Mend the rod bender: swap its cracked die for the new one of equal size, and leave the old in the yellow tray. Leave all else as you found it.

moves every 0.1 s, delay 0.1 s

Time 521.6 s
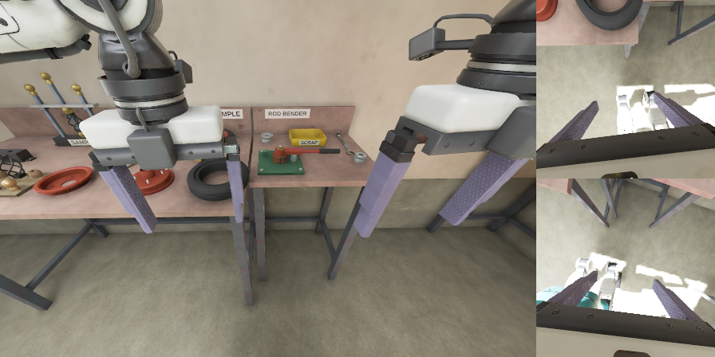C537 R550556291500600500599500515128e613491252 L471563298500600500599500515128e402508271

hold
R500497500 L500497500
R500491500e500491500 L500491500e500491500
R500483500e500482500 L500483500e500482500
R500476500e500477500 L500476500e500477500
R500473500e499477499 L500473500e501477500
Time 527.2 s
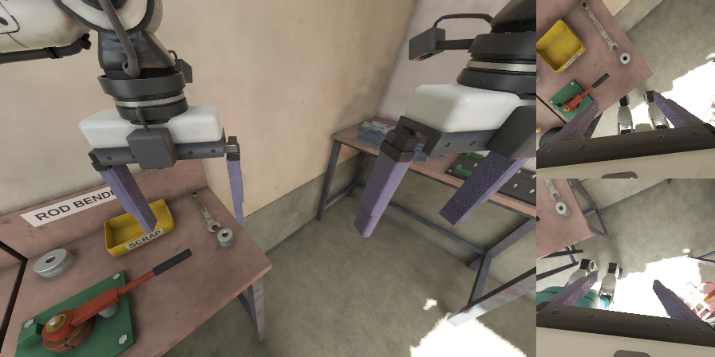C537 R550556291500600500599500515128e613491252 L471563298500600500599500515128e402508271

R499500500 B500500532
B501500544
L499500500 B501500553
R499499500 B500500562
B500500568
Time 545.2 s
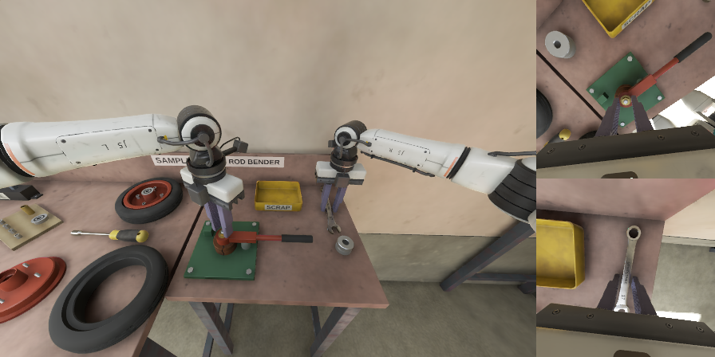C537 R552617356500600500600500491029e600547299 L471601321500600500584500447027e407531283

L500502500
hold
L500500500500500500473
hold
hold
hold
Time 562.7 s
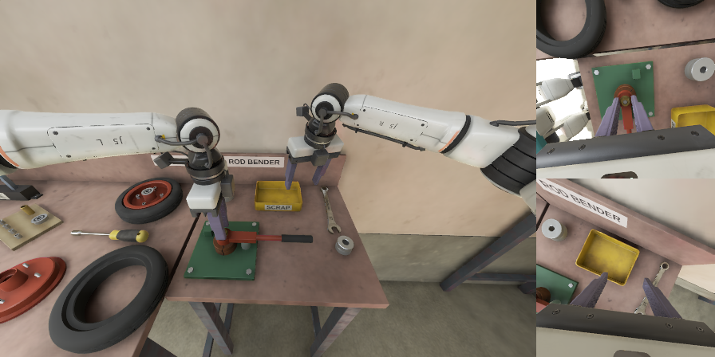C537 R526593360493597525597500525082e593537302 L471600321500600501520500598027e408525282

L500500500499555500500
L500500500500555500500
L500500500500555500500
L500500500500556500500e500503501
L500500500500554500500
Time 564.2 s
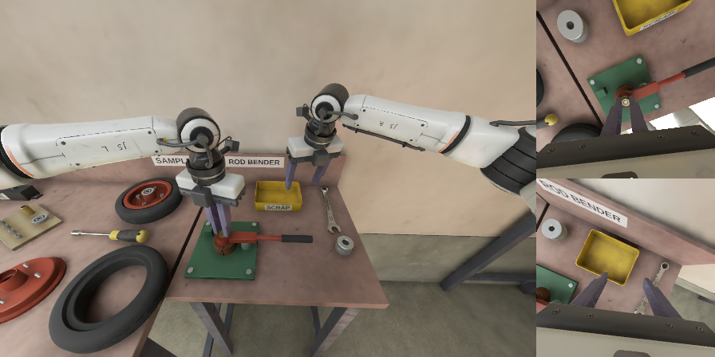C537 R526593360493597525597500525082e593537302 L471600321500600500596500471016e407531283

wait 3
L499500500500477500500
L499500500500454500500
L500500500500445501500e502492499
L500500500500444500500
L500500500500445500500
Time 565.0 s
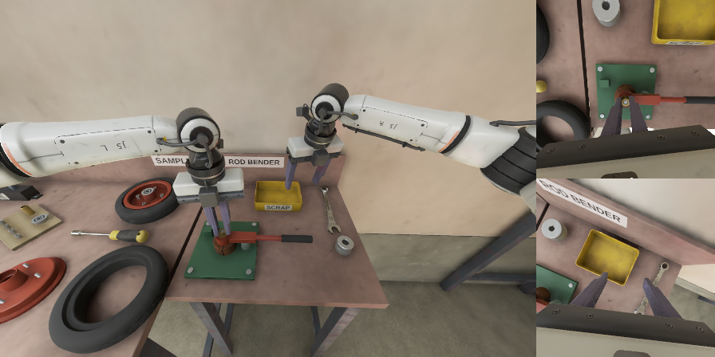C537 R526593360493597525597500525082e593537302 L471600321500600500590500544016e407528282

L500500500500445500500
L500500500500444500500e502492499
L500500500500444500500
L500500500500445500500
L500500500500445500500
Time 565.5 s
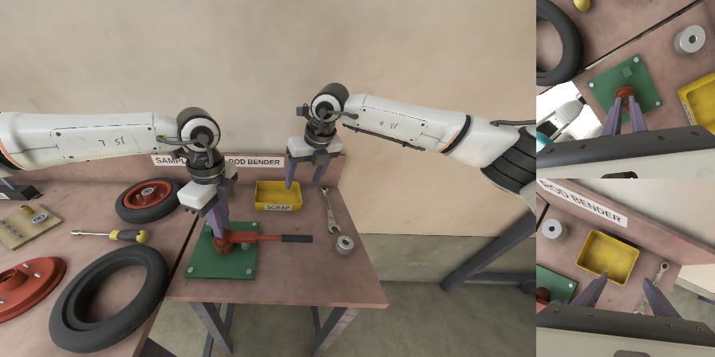C537 R526593360493597525597500525082e593537302 L471600321500600500507500600016e408525282

L500500500500444500500e503490498
L500500501500444500500
L500500501500445500500
L500500501500445500500
L500500501500445500500
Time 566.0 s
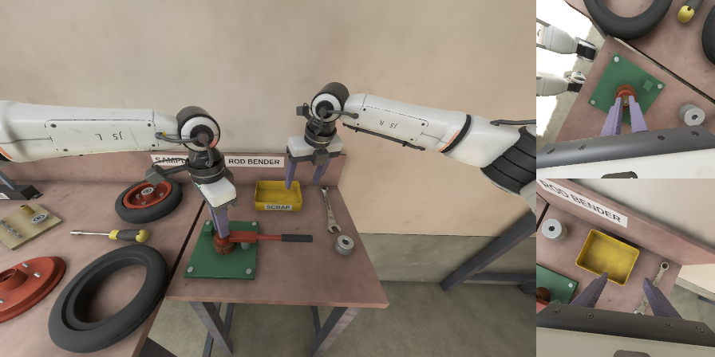C537 R526593360493597525597500525082e593536302 L471599321500600500417500556016e409520281

L500500501500444500500e504488498
L500500501500444500500
L500500501500445500500
L500500501500445500500
L499500501500444500500
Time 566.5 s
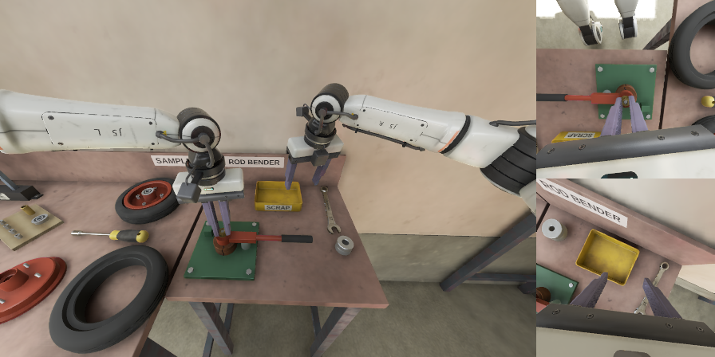C537 R526593360493597525597500525082e593537302 L471600321500600500406500467016e411515280

L499500501500444500500
L499500501500447501500e508486496
L499500501500460501500
L499500501500474500500
L499499501500487500500
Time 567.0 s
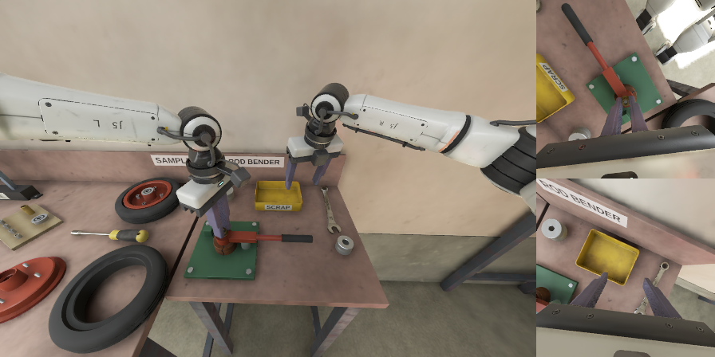C537 R526593360493597525597500525082e593537302 L471599321500600500467500406016e414510278

hold
L499499500
hold
hold
L499495500
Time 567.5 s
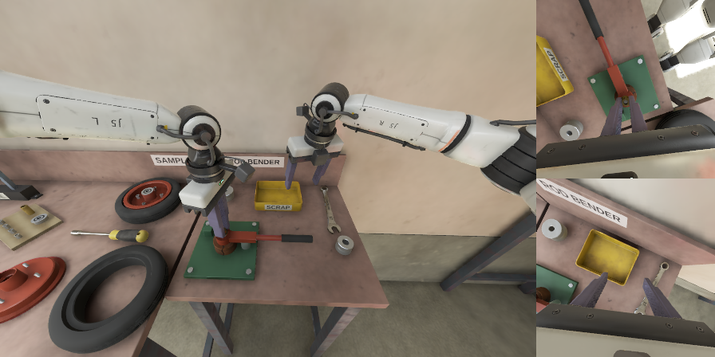C537 R526593360493597525597500525082e593536302 L471599321500600500474500404016e414509278

L499492500500502500500
L498493498501509500500
L497497494500517500500
L496499490500525500500
L495500488500532500500
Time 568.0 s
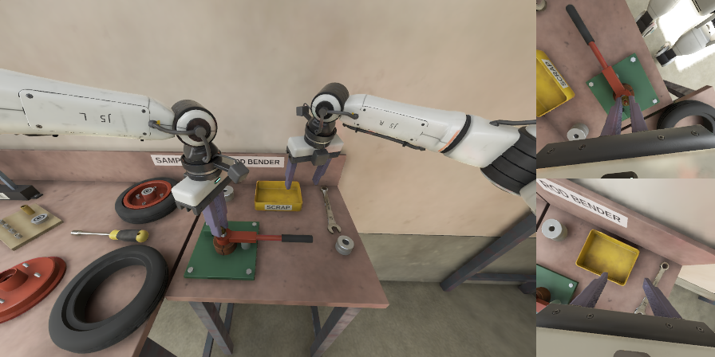C537 R526593360493597525597500525082e593537302 L470597318500600500452500412016e411509276

L495501487500536500500
L495502487500537500500
L494505487499537501500
L494507487499537501500
L494510487500536500500
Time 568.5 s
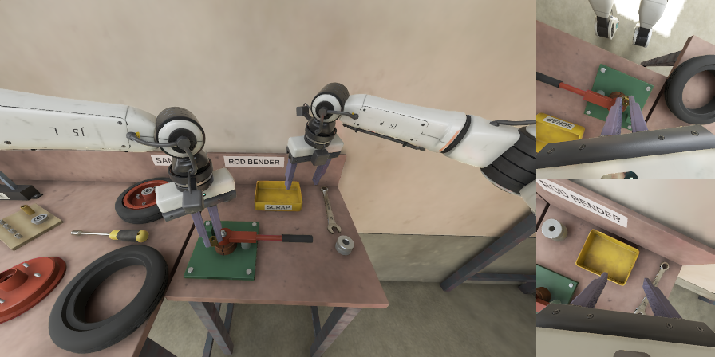C537 R526593360493597525597500525082e593537302 L467598311500600500407500464016e404513275

L494515487500535499500e489509497
L495522489500531500500
L496527491499525500500
L498526495499515500500
L499520498500506500500
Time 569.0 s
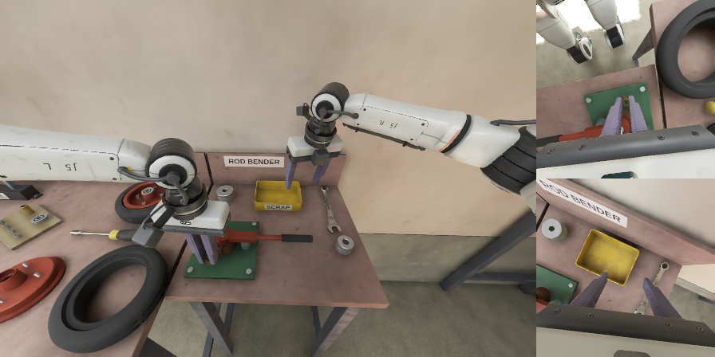C537 R526593360493597525597500525082e593536302 L464610306500600499401500513016e400519275

L500511499
L501505500501500500511
L500502500500500500500
hold
hold
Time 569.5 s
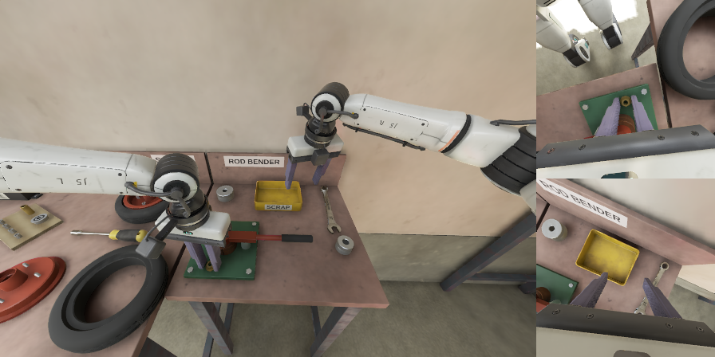C537 R526593360493597525597500525082e593536302 L465613306500600500401500515027e400521276

hold
hold
L500491500
L501482501500501500500
L504474503500507500500
L508470505500514500500
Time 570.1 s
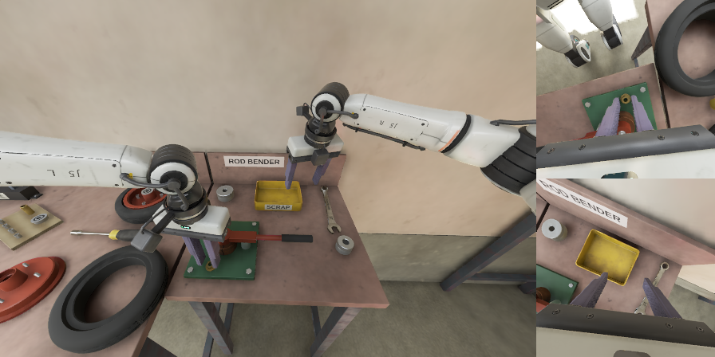C537 R526593360493597525597500525082e593536302 L465607307500600500402500519027e400518275

L514471508500524500500
L518475511500531500515
L519482512500534500500e517497509
L519487512500535500500e518499510
L519492512500535500500e518503511
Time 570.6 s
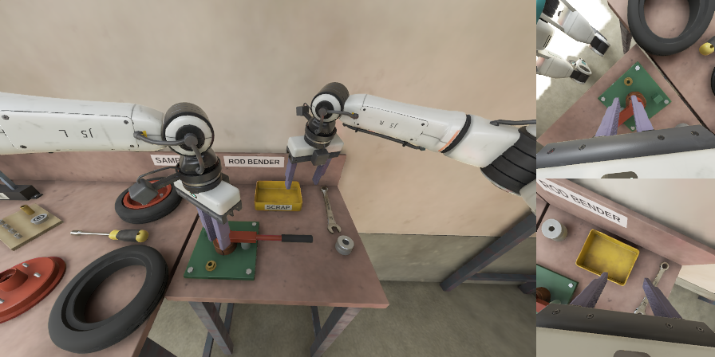C537 R526593360493597525597500525082e593537302 L475594313500600500432500573041e408516279

L520495512500535500500e518506511
L520498512500536500500e519507511
L519502512500535500500
L518507511500532500500
L516511510500528500500
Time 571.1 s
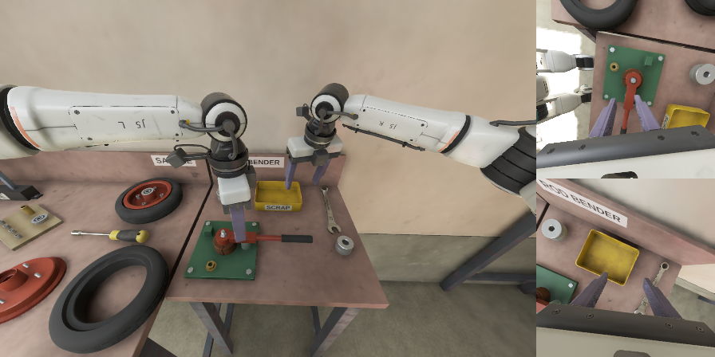C537 R526593360493597525597500525082e593537302 L486595319500600499489501599042e418521285

L510513507500519499500
L505513504501510499500
L502510501501504500500
L501505500
L500502500
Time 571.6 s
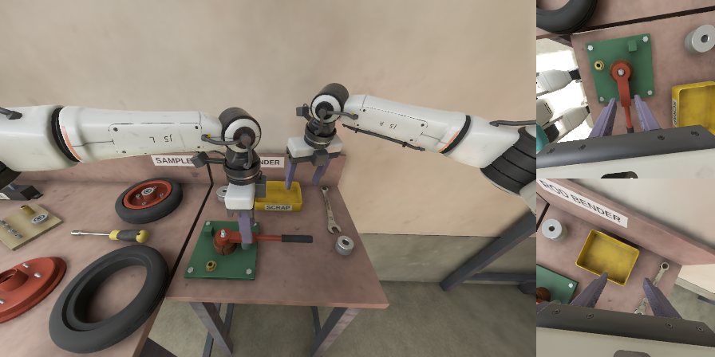C537 R526593360493597525597500525082e593537302 L488600320500600500503500600042e421525287

hold
hold
hold
L500508500
L500515500500501500500
L500518500
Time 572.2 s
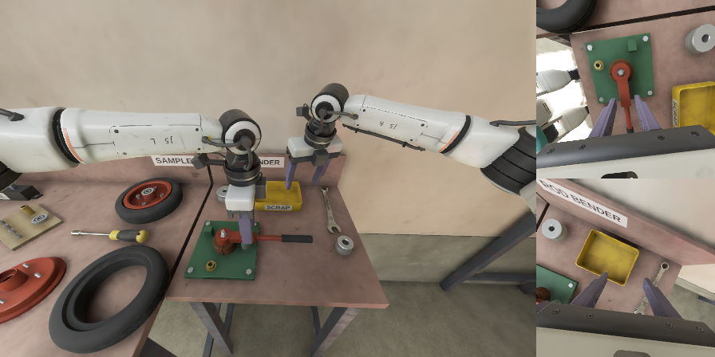C537 R526593360493597525597500525082e593537302 L488603320500600500503500600042e421526287

L500515500
L500509500
hold
hold
L500500500500500500460
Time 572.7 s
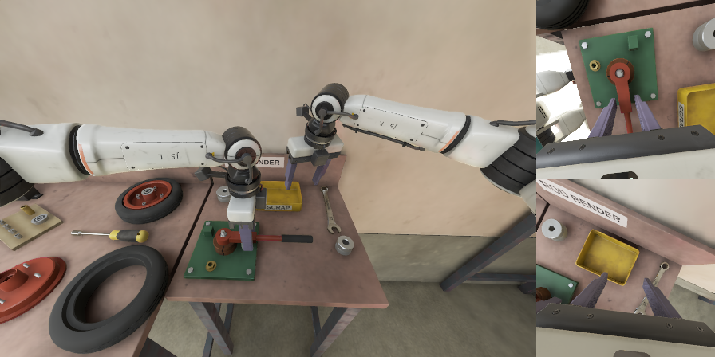C537 R526593360493597525597500525082e593537302 L488608320500600500504500600042e421529288

L500500500500500500460
L500500500500500500460
L500500500500500500462
L500500500
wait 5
L500491500
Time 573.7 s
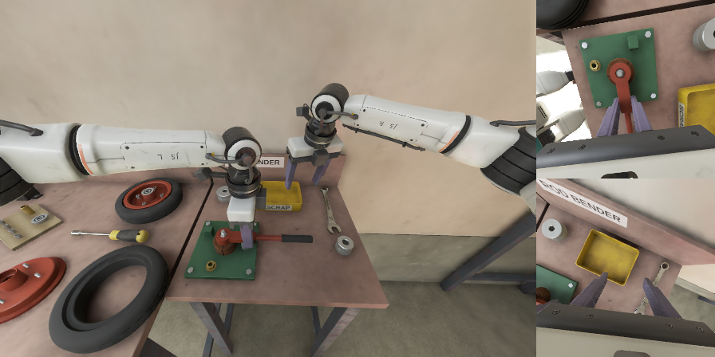C537 R526593360493597525597500525082e593537302 L488608320500600500504500600024e421529288

L500483500
L500474501
L499468500
L491465497500502500500
R499500499 L480467492500505500500
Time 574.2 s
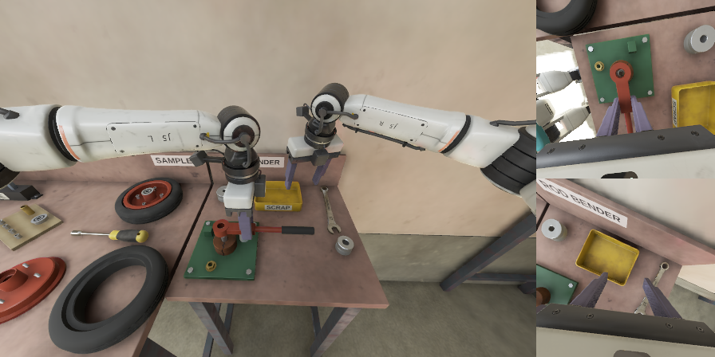C537 R526593360493597525597500525082e593537302 L486596320500600500505500600025e419523286

R493499494 L466472487500508500500e468486483
R485498489 L456478483500510500500e459490478
R475496482 L450485481500511500500e454496474
R467495476 L448490481500512500500e455501472
R462496472 L447494480499512501500e457504469
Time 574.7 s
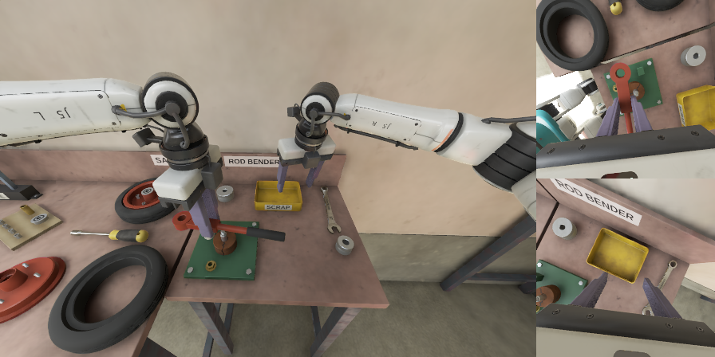C537 R516592353493597525597500525082e588535304 L463586311501600500524499597024e397520273

R459497471 L448496480499512501500e459506466
R458498470 L448499480500512501500e461511464
R458499470 L448502481500512501500e464511461
R459501470 L450505481499511501500
R459502470 L456506483499510501500
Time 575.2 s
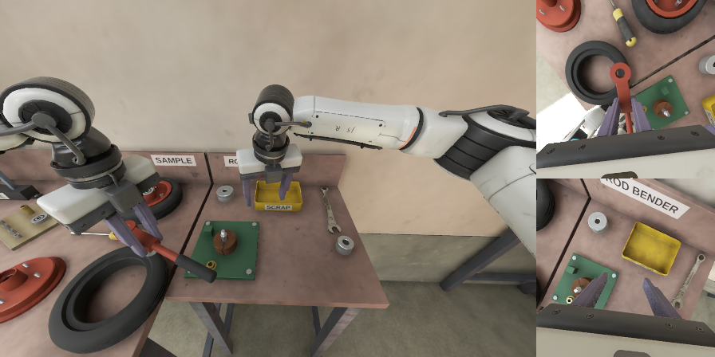C537 R494591337494597525597500525082e572533308 L435587300500600500546500589024e377526253

R459505470 L468507488500508501500
R460510471 L479506493500505500500
R465517474 L491502497
R472521479 L498499499
R483520487
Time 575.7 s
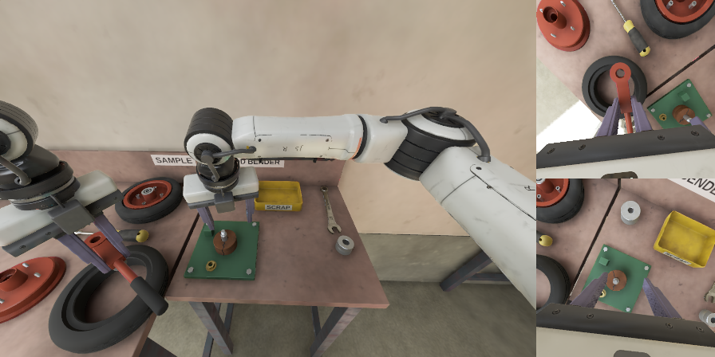C537 R473599322494597525597500525082e553534308 L424591296501600500553500585024e371530244

R492517494
R497511499
R500506499
hold
hold
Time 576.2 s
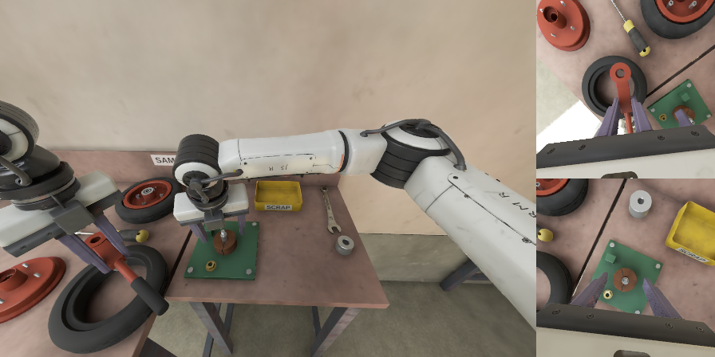C537 R472603321493597525597500525082e551537309 L424591297501600500553500585024e371530244

hold
hold
R500505500
R500511500 L500497500500500501500
R500516500
R500517500
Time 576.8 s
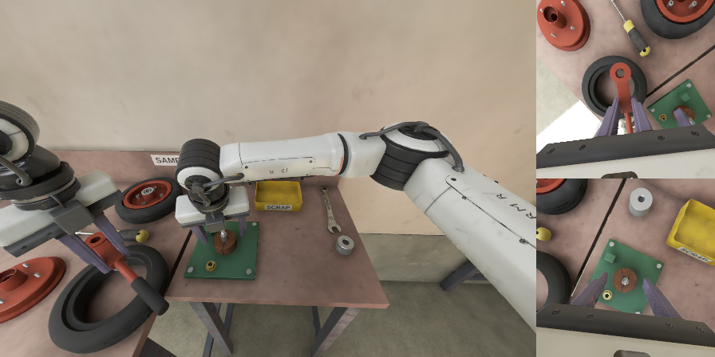C537 R471606321493597525597500525082e551539309 L424591297500600500553500585024e371530245

R500516499
R500512499
R500507499
hold
hold
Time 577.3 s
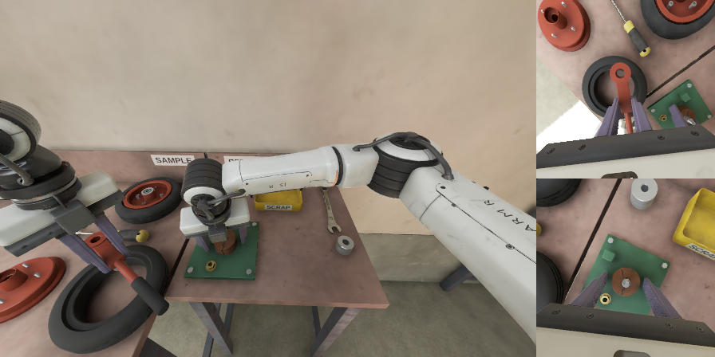C537 R471613321493597525597500525082e551542309 L424591297500600500553500585024e371530244

R501499500500500500460
R501499500500500500460
R500500500500500500460
R500500500
R500500500500500500460
R500500500500500500490
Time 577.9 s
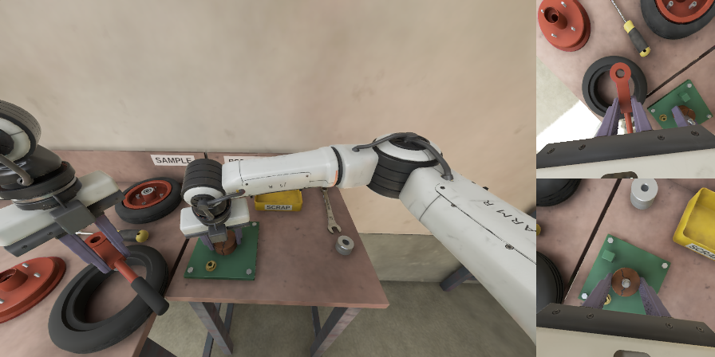C537 R471613321493597525597500525059e551542309 L424591297500600500553500585024e371530245

R500500500500500500490
R501500500500500500490
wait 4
R500491500
R500482500
R500472500
R500467500
R500467499
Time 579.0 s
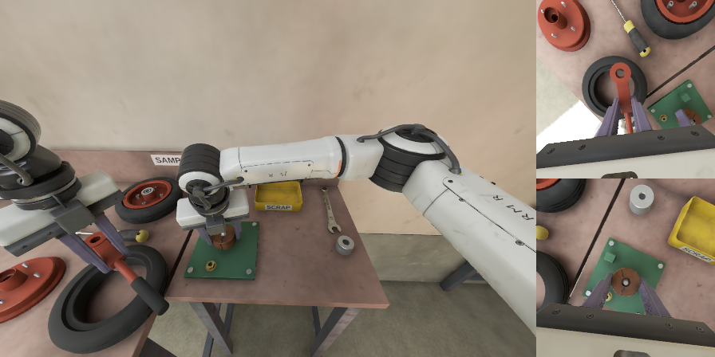C537 R471603321494597524597500525059e551537308 L424591297500600500553500585024e371530244

R501469501
R506475507
R512481516
R521489527
R528494536
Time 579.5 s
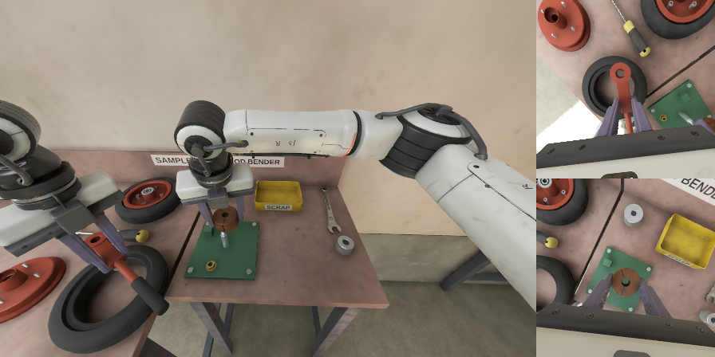C537 R477592328494597525597500525059e556532308 L424591297500600500553500585024e371530244

R531499540
R531502540
R531505540
R531506540
R531508540
